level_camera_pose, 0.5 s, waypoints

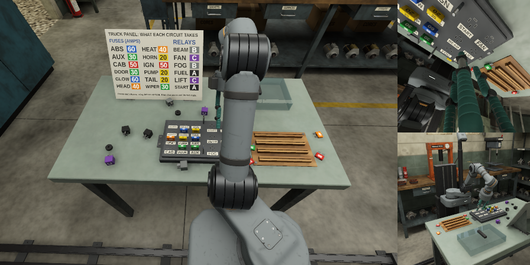R 98 545 426, -3 88 -48, 17 48 86, 46. Base. Head 2 54. Camera 647, 0 81 59, 100 0 0
R524636357497588452517548586046 B500500500 E500500

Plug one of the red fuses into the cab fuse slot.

R571638347499597476542523588046 E499500
